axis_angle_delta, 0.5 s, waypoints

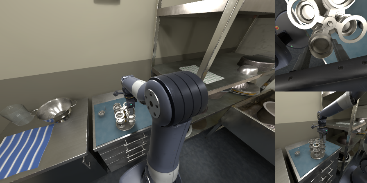R 433 5 185, -1 0 -100, 98 -17 -1, 52. Base. Camera 21 121 671, 73 -30 -61, -38 -93 0

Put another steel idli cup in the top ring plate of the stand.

position: 0.0 0.0 -0.4; rotation: 0.79 -0.14 -0.60 0.5; gripper: 6.3
base: 0.0 0.0 0.0
